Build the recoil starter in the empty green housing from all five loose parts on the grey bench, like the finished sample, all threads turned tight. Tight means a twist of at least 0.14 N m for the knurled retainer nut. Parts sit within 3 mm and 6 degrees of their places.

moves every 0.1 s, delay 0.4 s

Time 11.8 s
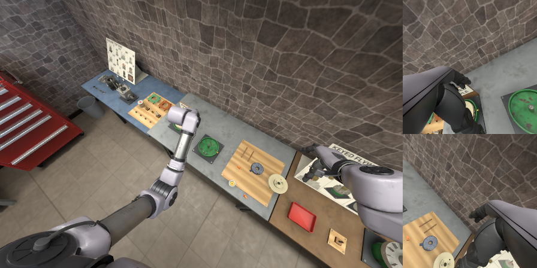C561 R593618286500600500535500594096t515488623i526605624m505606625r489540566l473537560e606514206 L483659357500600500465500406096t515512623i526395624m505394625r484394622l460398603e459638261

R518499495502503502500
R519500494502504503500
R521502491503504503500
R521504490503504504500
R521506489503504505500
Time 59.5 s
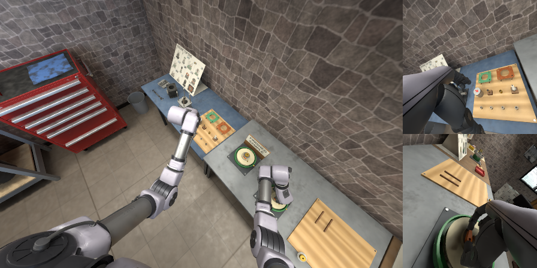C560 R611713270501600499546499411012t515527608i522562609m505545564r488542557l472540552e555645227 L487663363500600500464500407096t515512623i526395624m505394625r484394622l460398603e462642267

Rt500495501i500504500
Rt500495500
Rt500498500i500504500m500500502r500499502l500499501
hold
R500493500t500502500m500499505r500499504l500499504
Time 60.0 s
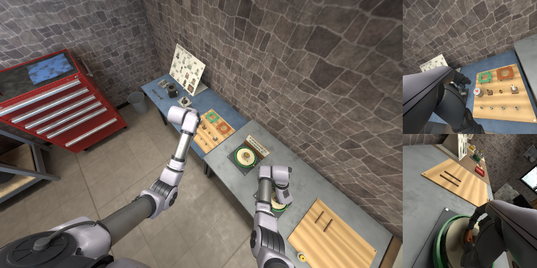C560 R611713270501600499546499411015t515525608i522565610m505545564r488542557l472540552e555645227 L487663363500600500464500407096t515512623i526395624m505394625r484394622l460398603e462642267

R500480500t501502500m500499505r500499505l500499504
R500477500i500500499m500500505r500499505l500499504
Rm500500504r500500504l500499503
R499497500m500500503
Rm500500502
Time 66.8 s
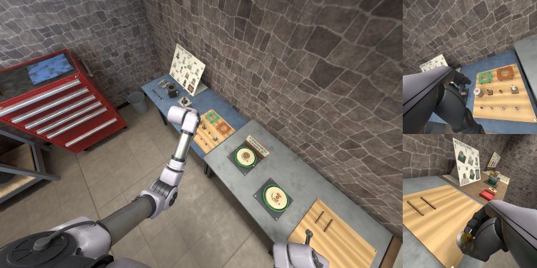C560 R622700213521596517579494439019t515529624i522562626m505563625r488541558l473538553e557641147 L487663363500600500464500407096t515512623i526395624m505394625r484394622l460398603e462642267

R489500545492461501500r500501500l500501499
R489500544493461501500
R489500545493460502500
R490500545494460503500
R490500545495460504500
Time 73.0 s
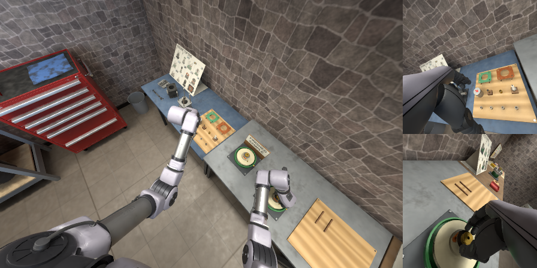C560 R608704268499600500580501440029t515525625i522569626m505569625r489541566l473538559e548650216 L487663363500600500464500407096t515512623i526395624m505394625r484394622l460398603e462642267

R500499499501438500500
R500499499501437500500
R500500500501437500500
R500499500502438501500
R501499500501438501500
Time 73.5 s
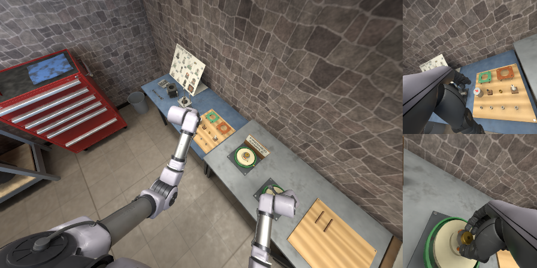C560 R607704268499600499590501543029t515525625i522569626m505569625r489541566l473538559e544654189 L487663363500600500464500407096t515512623i526395624m505394625r484394622l460398603e462642267

R501499499501438501500
R501498500501438502500
R501498499500438502500i500500499
R501498500500437502500
R500499501500437502500
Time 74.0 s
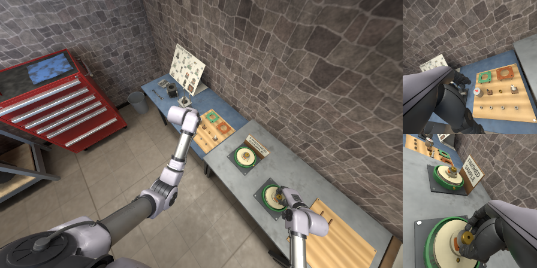C560 R607704268501600499502501600029t515525625i522569626m505569625r489541566l473538559e567648173 L487663363500600500464500407096t515512623i526395624m505394625r484394622l460398603e462642267

R500499501500437502500
R500499501499437501500
R500498501499451501500
R499498501499475501500
hold
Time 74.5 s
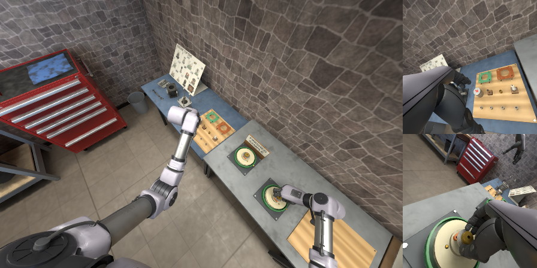C560 R608704267501600501412501547029t515525625i522569625m505569625r489541566l473538559e585642191 L487663363500600500464500407096t515512623i526395624m505394625r484394622l460398603e462642267

R500500499499499500500
R499499501
Rt500505500i500498501m500496500
R500500500t500506500i500496501m500495500
R500501500i500495500m500495500
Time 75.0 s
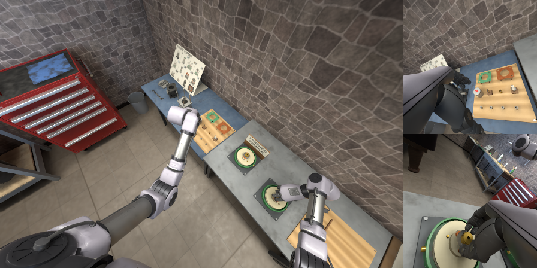C560 R608704268500600501400500494029t515525625i522569625m505569625r489541566l473538559e583640212 L487663363500600500464500407096t515512623i526395624m505394625r484394622l460398603e462642267

Rt500504499i500498499m500499499
Rt501511497i500496498m500496498r500500498l500500499
Rt501517495i500494498m500494497r500500497l500500497
R499500500500513500500t501517494i499493498m500493497
R499500501499537500500t501513496i500495499m500495498r500500497
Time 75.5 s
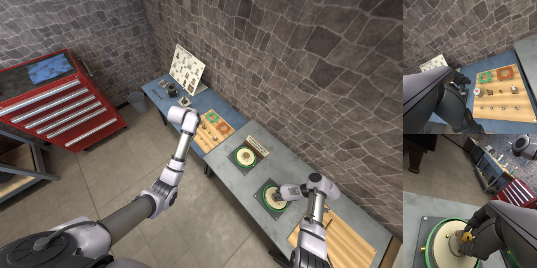C560 R608704268500600501400500494022t515528625i522565625m505565625r489541566l473538559e583640213 L487663363500600500464500407096t515512623i526395624m505394625r484394622l460398603e462642267

R499501500499554500500t501515495i500494498m500494498r500500497l500500498
R499500500500562500500t502518494i499493498m500493497l500500498
R498500501501563500500t503521493i499491498m500491497r500500497l500500498
R498500501501564500500t503521492i499491497m500491496l500501498
R498500501502564499500t503523492i499490497m500490496r500501497l500501498
R499500502502563499500t503522492l500501498
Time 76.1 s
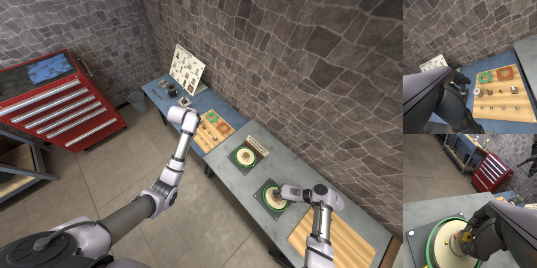C560 R608704268500600498411501546019t515530624i522564625m505564624r489541561l473538556e585642200 L487663363500600500464500407096t515512623i526395624m505394625r484394622l460398603e462642267

R499500502501562499500m500491497r500501498l500501498
R499500502501563499500
R500500502501564498500t504521493i499492498r500501499l500501499
R500500502500563498500t504520493
R500500502499562498500t504519494m500492497
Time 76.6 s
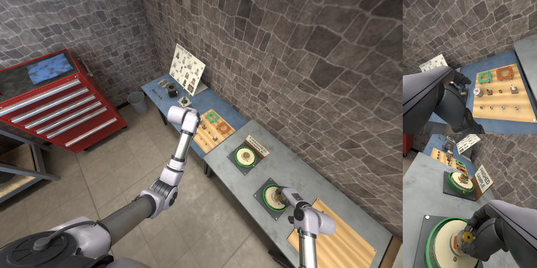C560 R607704268499600498501502600018t514531624i522564625m505564624r488541557l473539552e574646174 L487663363500600500464500407096t515512623i526395624m505394625r484394622l460398603e462642267

R501500502499562498500i499493498
R501500502499563498500t504518494
R501500501499564498500m500493497
R501500501499563499500t504517495
R501500501499564499500m500493498
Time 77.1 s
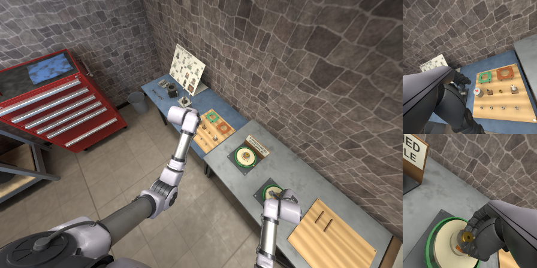C560 R607704268498600500590502543018t514531624i522564625m505564624r488543556l472540551e547654184 L487663363500600500464500407096t515512623i526395624m505394625r484394622l460398603e462642267

R501500500499563499500
R501500500499562500500t503518494m500492497
R501499500499549500500
R501499500498526500500
hold
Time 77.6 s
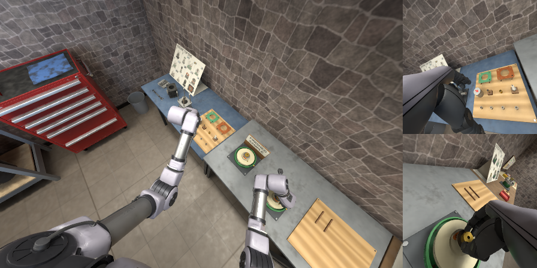C560 R607704268500600501578501437019t515531624i522564625m505564625r488543556l472540551e545652211 L487663363500600500464500407096t515512623i526395624m505394625r484394622l460398603e462642267

hold
hold
R500500500500498500500t502509498i500496499m500496499
R500499500500491500500t500501500i500500501m500499500
R500500500500471500500t500499500i500501500m500501500
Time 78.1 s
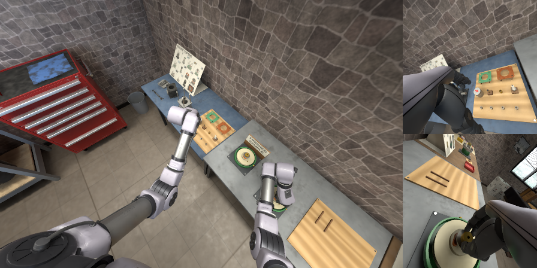C560 R608704268500600499533499406018t515531624i522564625m505564625r488543556l472540551e555646226 L487663363500600500464500407096t515512623i526395624m505394625r484394622l460398603e462642267

R500500500501451501500
R499500500500441501500t500500499i500501499m500501499
R499500500500438500500t500499500i500501500
R499500500501438499500t500498500i500503500m500503500
R499500499501437500500t500497500i500502500
R500500499501437500500t500498500i500501500
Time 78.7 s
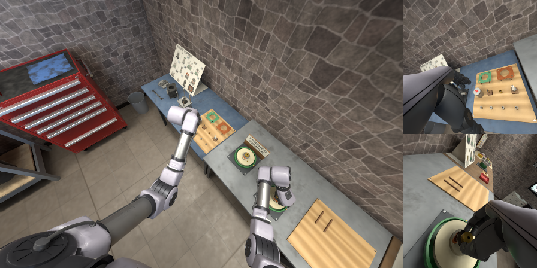C560 R608704269499600500566500425022t515529624i522566625m505566625r488543556l472540551e549649218 L487663363500600500464500407096t515512623i526395624m505394625r484394622l460398603e462642267

R500500499501437500500t500498500r500499504l500499503
R500499499501439500500r500499505l501498505
R500499499501438501500i500501500r500499506l501498506
R500499500501439502500r500499505l500499505
R500499499501438502500r500499505
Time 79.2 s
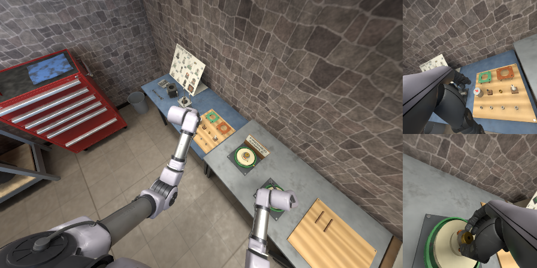C560 R607704269499600498599501513027t515526624i522568625m505569625r488543556l472540551e543654192 L487663363500600500464500407096t515512623i526395624m505394625r484394622l460398603e462642267

R500499500501437502500l500500502
R501499499501437502500
R501499500501439502500
R501499500500438503500
R501499501500438503500
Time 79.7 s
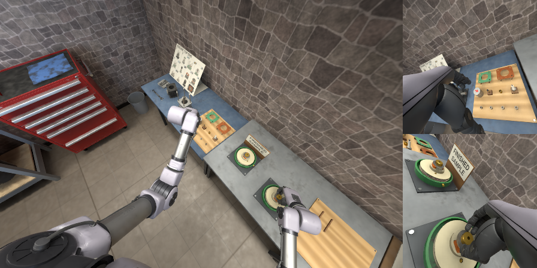C560 R607704268501600498523502597029t515525624i522569625m505569625r489541564l473538558e564649174 L487663363500600500464500407096t515512623i526395624m505394625r484394622l460398603e462642267

R501498501500438502500
R500498500499438502500
R500498501499441502500
R499498501499463502500
R499499500498484501500
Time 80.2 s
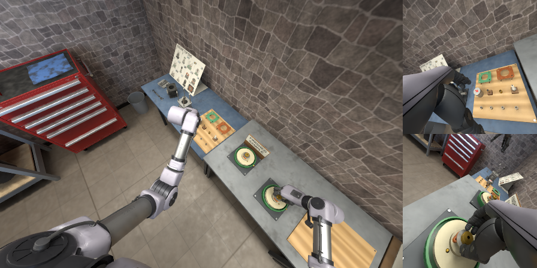C560 R607705268501600499431502572029t515525624i522569625m505569625r489540566l473538559e584642189 L487663363500600500464500407096t515512623i526395624m505394625r484394622l460398603e462642267

R499500498498497500500
hold
hold
Rt500501500i500499500m500499500
Rt500504500i500496500m500496500
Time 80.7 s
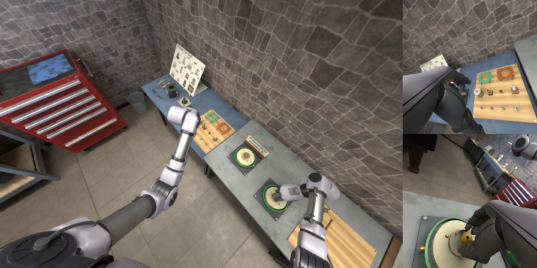C560 R608704268500600500400500493029t515525624i522569625m505569625r489540566l473538559e583640213 L487663363500600500464500407096t515512623i526395624m505394625r484394622l460398603e462642267

R501500500
Rt500504500i500496500m500496500
Rt500502500i500499500m500499500
Rt501513496i500494498m500495498r500500499l500500499
Rt502525491i499489496m500490495r500500497l500500497
Rt503529488i499486495m500488494
